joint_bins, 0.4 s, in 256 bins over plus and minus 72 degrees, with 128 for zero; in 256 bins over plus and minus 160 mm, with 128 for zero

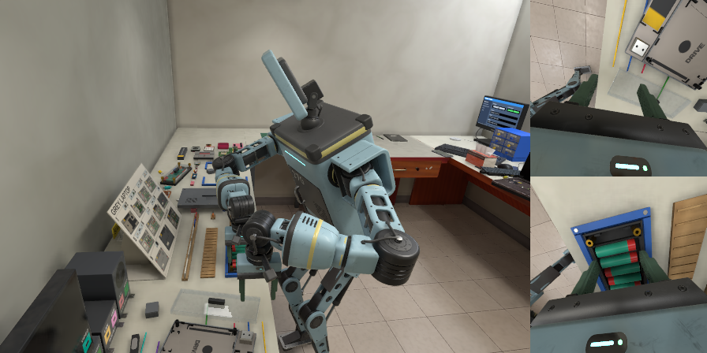R joints 99 -6 -90 84 73 -90 15, 405 117 826, -1 0 -100, 96 -27 -1, 70. L joints 91 70 -65 113 83 -95 -65, 443 379 907, -1 1 -100, 96 -28 -1, 70. Torso joints 411. Base. Camera 689 991 1530, -35 -85 -39, -93 37 4

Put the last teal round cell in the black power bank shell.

131 128 132 131 131 124 129 164 128 128 128 128 128 128 128 163 128 128 128 128
